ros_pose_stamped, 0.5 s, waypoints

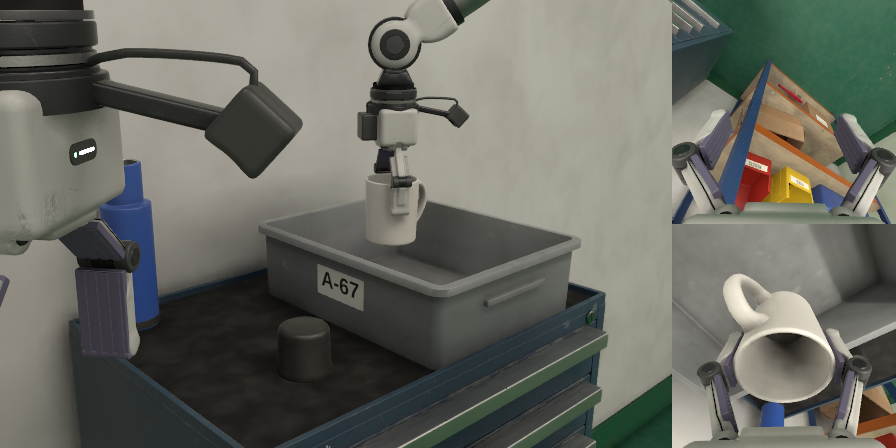R 497 -512 177, 0 0 -100, -36 93 0, 72. L 564 248 276, 0 0 -100, 0 100 0, 96. Camera 402 492 435, 16 -95 -28, -99 -17 0
right_pose: {position: {x: 0.4969, y: -0.5121, z: 0.1771}, orientation: {x: 0.181, y: -0.984, z: 0.000, w: 0.002}}
right_gripper: {position: 0.0723}
left_pose: {position: {x: 0.5641, y: 0.2477, z: 0.2764}, orientation: {x: 0.000, y: -1.000, z: -0.001, w: 0.001}}
left_gripper: {position: 0.0960}

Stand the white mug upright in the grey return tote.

right_pose: {position: {x: 0.4907, y: -0.5221, z: 0.1190}, orientation: {x: 0.176, y: -0.984, z: -0.001, w: 0.002}}
right_gripper: {position: 0.0648}
left_pose: {position: {x: 0.5635, y: 0.2472, z: 0.2768}, orientation: {x: 0.000, y: -1.000, z: 0.000, w: 0.001}}
